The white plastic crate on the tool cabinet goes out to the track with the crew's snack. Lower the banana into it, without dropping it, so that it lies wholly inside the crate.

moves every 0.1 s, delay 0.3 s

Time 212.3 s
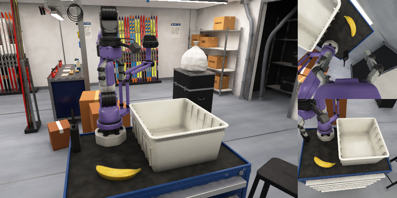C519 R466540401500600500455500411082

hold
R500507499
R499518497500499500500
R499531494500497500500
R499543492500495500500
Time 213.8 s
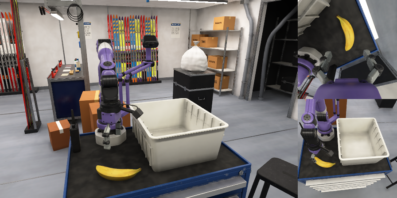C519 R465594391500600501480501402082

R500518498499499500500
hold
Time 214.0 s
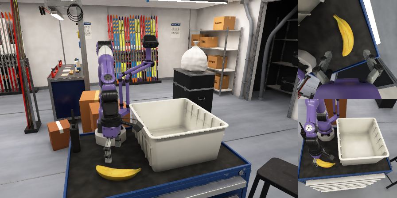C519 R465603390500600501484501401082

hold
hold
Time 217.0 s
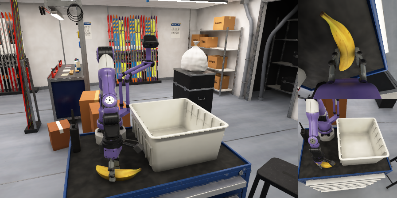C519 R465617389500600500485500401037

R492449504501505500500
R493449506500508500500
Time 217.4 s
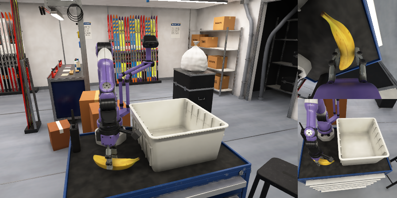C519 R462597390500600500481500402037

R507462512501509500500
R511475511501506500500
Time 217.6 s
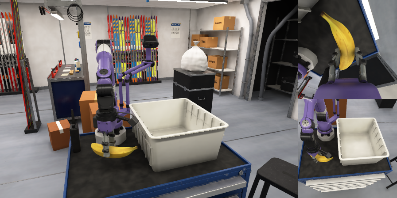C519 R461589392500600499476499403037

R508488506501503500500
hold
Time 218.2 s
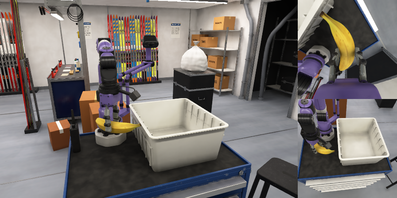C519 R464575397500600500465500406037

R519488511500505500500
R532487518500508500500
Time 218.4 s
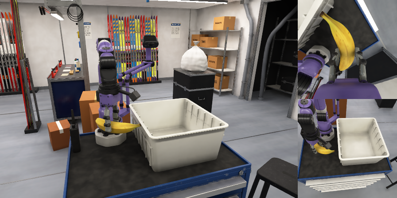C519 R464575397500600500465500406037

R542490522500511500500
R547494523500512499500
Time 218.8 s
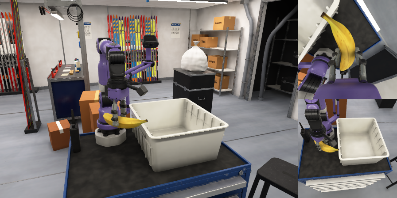C519 R475570403499600499456499410037

R547507524500510499500
R542518522501506499500
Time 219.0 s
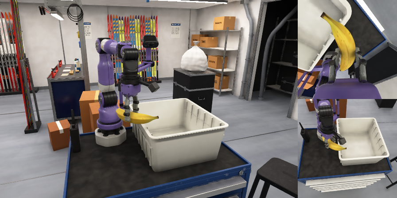C519 R485569408499600499448499415037

R537529521501503498500
R531538519
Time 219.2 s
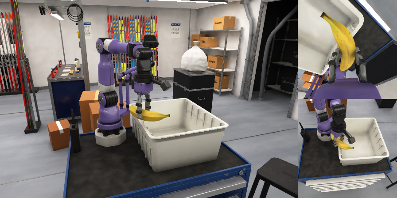C519 R496570414499600499441499419037

R526543517
R521547515
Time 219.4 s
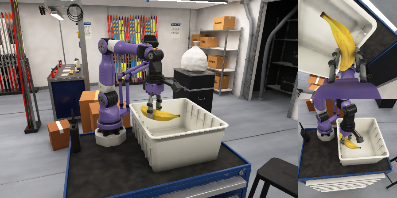C519 R504575419499600500438499421037

R518549514
R514548512
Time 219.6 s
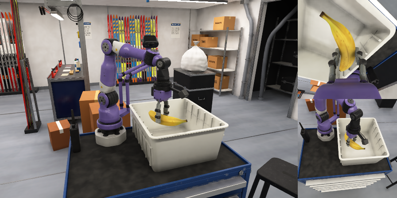C519 R511584423500600499438499422037

R511546509
R507538506
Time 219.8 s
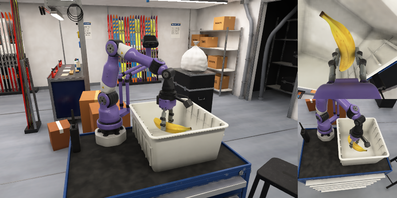C519 R515594426500600500438500422037

R504528503
R501519501
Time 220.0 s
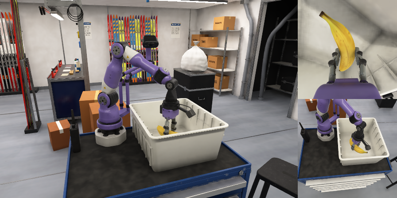C519 R518605428500600500438500422037

R500512501
R500506500
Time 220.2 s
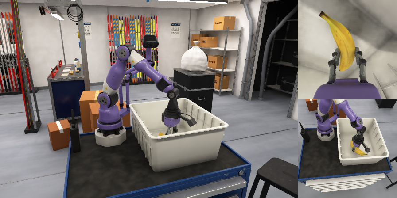C519 R519612430500600500438500422037

hold
hold
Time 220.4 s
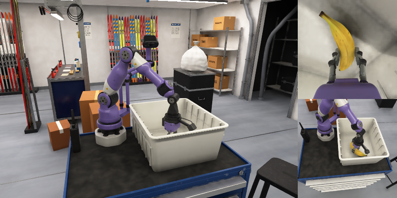C519 R519616430500600500438500422037

R500500500
hold
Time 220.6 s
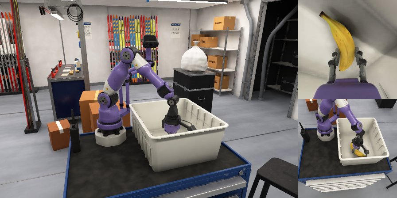C519 R519617430500600500438500422037

hold
hold
R500500500
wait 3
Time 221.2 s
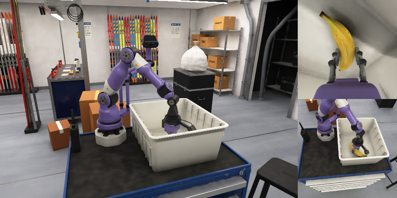C519 R519617430500600500438500422037

R500500500500500500540
R500500500500500500540
R500500500500500500540
R500500500500500500540
R500500500500500500540
R500500500500500500529
hold
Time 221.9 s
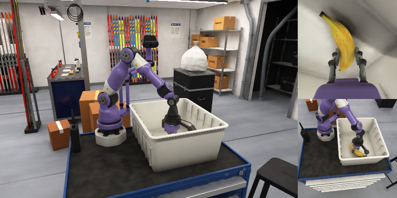C519 R519617430500600500438500422044

hold
hold
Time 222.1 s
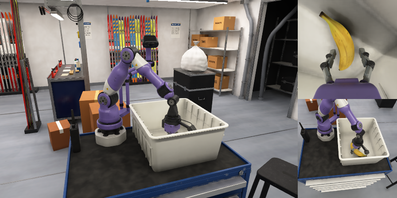C519 R519617430500600500438500422076

hold
hold
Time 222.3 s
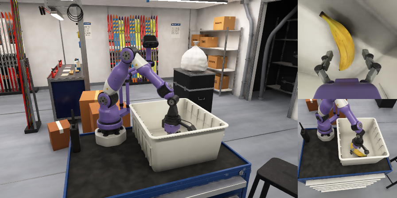C519 R519617430500600500438500422078

R500493500
R500482500
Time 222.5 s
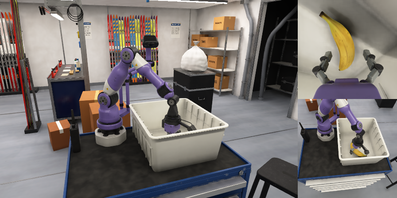C519 R519617430500600500438500422082

R500469500
R500456500
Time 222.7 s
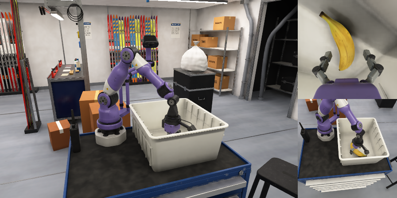C519 R519616430500600500438500422082

R500449500
R500447500
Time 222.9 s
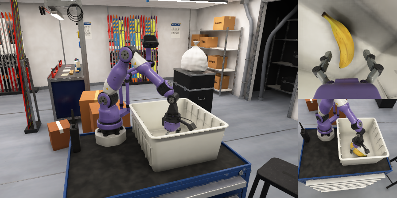C519 R519611430500600500438500422082

R500447500
R500447500
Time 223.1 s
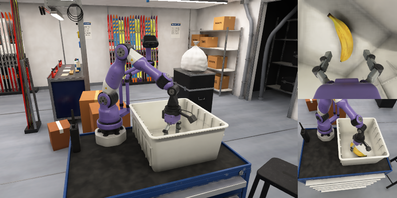C519 R519600430501600500438500422082

R500454500
R500465500
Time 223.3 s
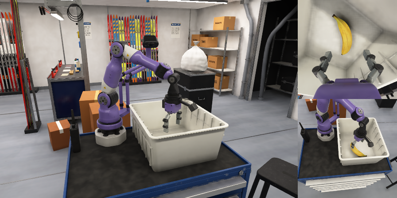C519 R519589430501600500438500422082

R500479500
R500492500
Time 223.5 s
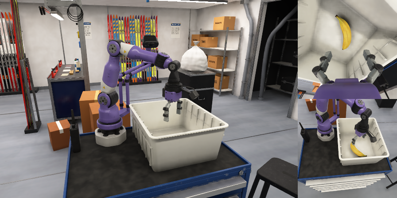C519 R519577430501600500438500422082

hold
hold
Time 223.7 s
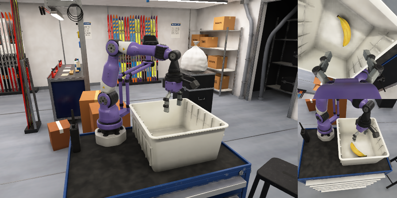C519 R519570430501600500438500422082

hold
hold
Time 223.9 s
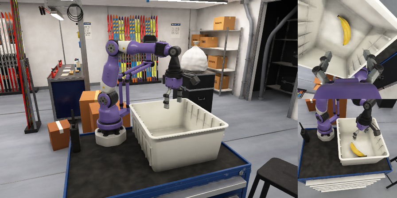C519 R519569430501600500438500422082

hold
hold
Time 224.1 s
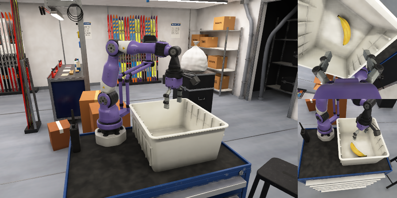C519 R519570430500600500438500422082

hold
hold
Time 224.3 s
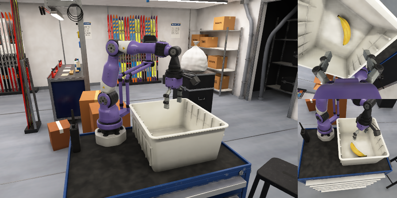C519 R519570430500600500438500422082

hold
hold
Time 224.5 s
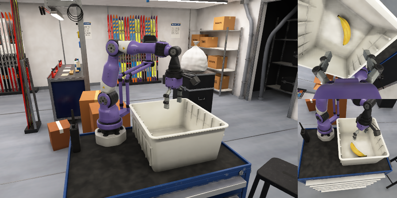C519 R519570430500600500438500422082

hold
hold
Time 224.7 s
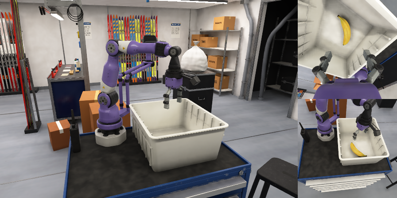C519 R519570430500600500438500422082

done
